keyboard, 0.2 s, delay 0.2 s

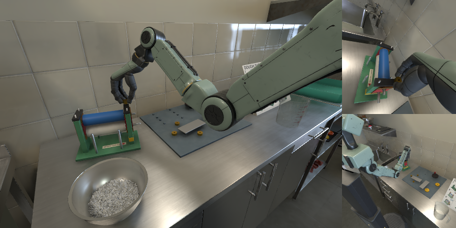R -193 252 646, -3 100 2, -97 -3 24, 16, tips 20 41 147, 28 75 150, 5 75 149, -16 71 146. Base. Camera 448, -1 45 89, 100 2 0

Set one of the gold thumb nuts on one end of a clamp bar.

> d3 x15
